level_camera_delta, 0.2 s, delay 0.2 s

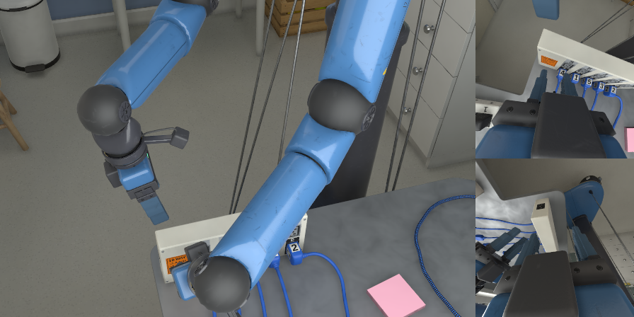R -143 759 662, 23 97 7, -30 0 95, 68. L -72 825 569, -24 74 63, 91 -6 41, 31. Base. Camera 938, 0 70 71, 100 0 0

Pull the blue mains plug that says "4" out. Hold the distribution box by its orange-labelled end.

R524502472501503497500 L523521498502517508500 B500500500
